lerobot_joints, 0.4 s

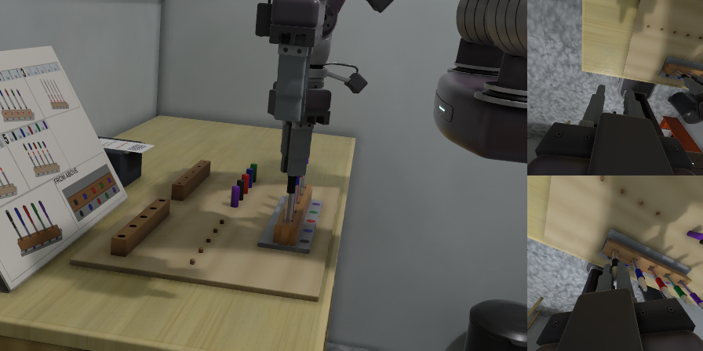R joints -45 33 27 87 0 33 7, 359 107 135, 0 0 -100, 61 -80 0, 10. L joints 25 -2 34 106 0 42 -24, 347 321 256, 0 0 -100, 1 -100 0, 34. Torso joints 763. Base. Camera 256 1071 369, 15 -96 -25, -98 -17 9
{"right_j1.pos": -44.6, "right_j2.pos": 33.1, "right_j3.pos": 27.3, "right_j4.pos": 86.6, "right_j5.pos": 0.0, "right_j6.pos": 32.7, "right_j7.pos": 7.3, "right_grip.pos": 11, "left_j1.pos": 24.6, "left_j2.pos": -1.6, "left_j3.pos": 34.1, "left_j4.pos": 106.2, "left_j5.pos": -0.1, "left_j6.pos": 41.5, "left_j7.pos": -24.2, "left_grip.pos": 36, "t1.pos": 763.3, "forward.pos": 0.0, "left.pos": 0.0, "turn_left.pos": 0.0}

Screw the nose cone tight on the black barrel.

{"right_j1.pos": -44.6, "right_j2.pos": 33.2, "right_j3.pos": 27.3, "right_j4.pos": 86.4, "right_j5.pos": 0.1, "right_j6.pos": 32.9, "right_j7.pos": 59.4, "right_grip.pos": 0, "left_j1.pos": 24.6, "left_j2.pos": -1.6, "left_j3.pos": 34.1, "left_j4.pos": 106.2, "left_j5.pos": -0.1, "left_j6.pos": 41.5, "left_j7.pos": -24.2, "left_grip.pos": 36, "t1.pos": 763.3, "forward.pos": 0.1, "left.pos": 0.0, "turn_left.pos": 0.0}
